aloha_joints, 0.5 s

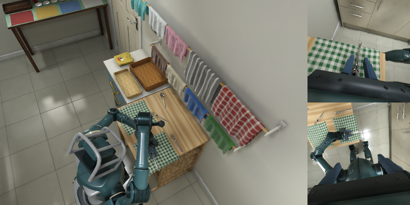R joints 163 9 -110 66 -21 115 -120, 286 -36 522, 0 0 -100, 0 -100 0, 110. L joints 54 41 -62 117 83 -67 -25, 389 22 60, 1 -64 -77, -100 0 -1, 28. Torso joints 297. Base. Camera 72 -460 1510, 30 50 -81, 88 -48 3
[0.950, 0.714, -1.089, 2.041, 1.447, -1.161, -0.433, 0.26, 2.845, 0.160, -1.921, 1.148, -0.369, 2.010, -2.100, 1.00, 0.297, 0.000, 0.000, 0.000]

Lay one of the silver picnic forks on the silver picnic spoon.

[1.070, 0.619, -1.100, 1.783, 1.510, -1.277, -0.559, 0.28, 2.845, 0.158, -1.921, 1.144, -0.369, 2.013, -2.102, 1.00, 0.296, 0.000, 0.000, 0.000]
